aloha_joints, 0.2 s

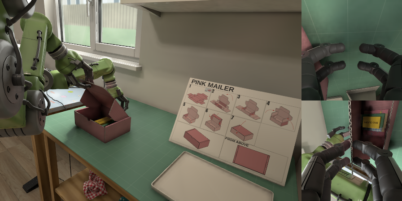R joints -58 -37 77 89 100 128 -5, 400 54 221, 65 1 -76, -76 -1 -65, 2, tips 18 -9 147, 18 9 147, -18 9 147, -18 -11 146. L joints -7 11 35 56 52 -112 -133, 600 70 19, 14 -29 -95, 99 6 13, 22, tips 19 19 131, 18 -19 131, -18 -19 130, -18 19 130. Torso joints 638. Base. Camera 8 -584 417, 75 57 -33, 63 -77 9
[-0.116, 0.196, 0.608, 0.980, 0.905, -1.948, -2.321, 0.18, 0.019, 0.019, 0.131, 0.018, -0.019, 0.131, -0.018, -0.019, 0.130, -0.018, 0.019, 0.130, -1.016, -0.646, 1.349, 1.561, 1.743, 2.239, -0.080, 0.01, 0.018, -0.009, 0.147, 0.018, 0.009, 0.147, -0.018, 0.009, 0.147, -0.018, -0.011, 0.146, 0.638, 0.000, 0.000, 0.000]

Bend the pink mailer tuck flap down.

[-0.116, 0.196, 0.608, 0.980, 0.905, -1.948, -2.321, 0.18, 0.019, 0.020, 0.130, 0.018, -0.019, 0.131, -0.018, -0.019, 0.131, -0.018, 0.019, 0.130, -1.036, -0.654, 1.319, 1.590, 1.734, 2.201, -0.044, 0.00, 0.018, -0.010, 0.146, 0.018, 0.005, 0.147, -0.018, 0.005, 0.147, -0.018, -0.007, 0.146, 0.638, 0.000, 0.000, 0.000]
